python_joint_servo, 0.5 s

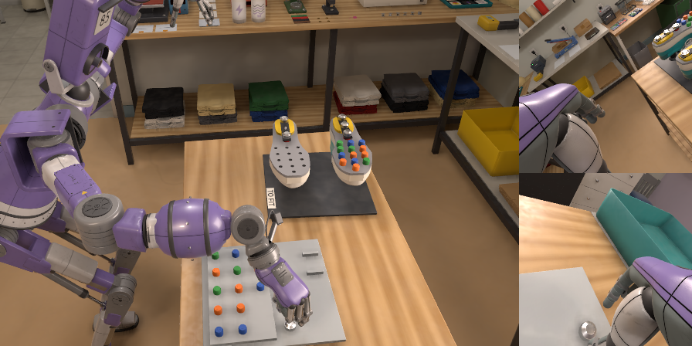R joints 124 65 -88 63 60 -67 54, 611 -573 58, 0 0 -100, 64 -77 0, 28, tips 15 17 125, 15 76 125, 6 44 74, -10 40 66. L joints 159 71 -67 105 95 -110 35, 421 330 358, 0 0 -100, -100 0 0, 96, tips 15 12 123, 21 -106 124, 4 -106 125, -13 -107 122. Torso joints 302. Base. Camera 494 -1205 911, 7 79 -60, 100 -10 -1
right.servo_j([2.163, 1.135, -1.541, 1.100, 1.049, -1.173, 0.944])
right.gripper.move(0.028)
right.move_thumb(0.015, 0.017, 0.125)
right.move_index(0.015, 0.076, 0.125)
right.move_middle(0.006, 0.044, 0.074)
right.move_ring(-0.010, 0.040, 0.066)
left.servo_j([2.767, 1.231, -1.169, 1.836, 1.651, -1.917, 0.617])
left.gripper.move(0.096)
left.move_thumb(0.015, 0.012, 0.123)
left.move_index(0.021, -0.106, 0.124)
left.move_middle(0.004, -0.106, 0.125)
left.move_ring(-0.013, -0.107, 0.122)
torso.move(0.302)
base.move(0.000, 0.000, 0.000)

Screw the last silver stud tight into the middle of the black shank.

right.servo_j([2.131, 1.133, -1.541, 1.096, 1.044, -1.143, 0.959])
right.gripper.move(0.017)
right.move_thumb(0.015, 0.028, 0.123)
right.move_index(0.016, 0.067, 0.124)
right.move_ring(-0.010, 0.040, 0.065)
